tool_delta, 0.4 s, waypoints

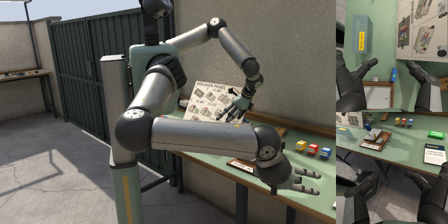R 303 454 728, 35 58 74, 90 1 -44, 58, tips 0 -38 145, 23 103 129, 0 37 146, -23 103 129. L 303 455 1295, -30 88 37, 79 1 62, 65, tips 0 42 145, 23 -103 129, 0 -41 147, -23 -102 129. Base. Camera 603, -2 29 96, 100 6 0

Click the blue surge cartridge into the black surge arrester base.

R500500500500500500501t500499500i500500500m500500500r500500500 L477510497524499455501i500500500m500500500r500501501 B500500500
